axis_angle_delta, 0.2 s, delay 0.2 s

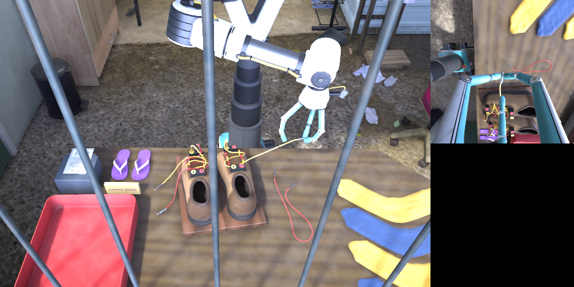R 515 67 994, 0 -2 -100, 83 -56 1, 39, tips 0 -9 199, 7 5 199, -52 30 200. Base. Camera 1298 -304 1835, -69 8 -72, 14 99 -2

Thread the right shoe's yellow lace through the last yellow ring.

position: 2.6 -1.2 -2.2; rotation: -0.20 0.19 -0.96 12.0; gripper: 2.4; thumb: 0.0 0.5 -0.2; index: -0.7 -0.8 -0.4; middle: 0.0 0.1 0.0
base: 0.0 0.0 0.0
